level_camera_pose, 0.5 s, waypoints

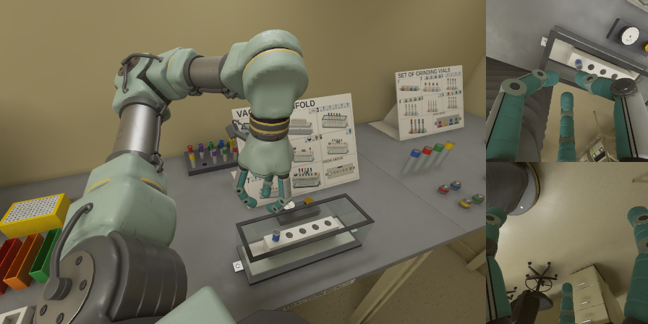R 509 177 -232, 0 100 0, 73 0 -69, 142, tips 0 -84 145, 73 42 146, -72 42 146. L 39 309 297, 0 100 1, 33 -1 95, 24, tips 0 20 146, 18 -10 147, -18 -10 147. Base. Head 51 36. Camera 511, 0 59 81, 100 0 0
R627544192500600500573500431142t500500500i500500500m500500500 L510577324500600501533499595024t500500500i500500500m500500500 B500500500 E500500

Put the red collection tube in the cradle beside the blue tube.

Rm500499500 L472583361500600500565500576025
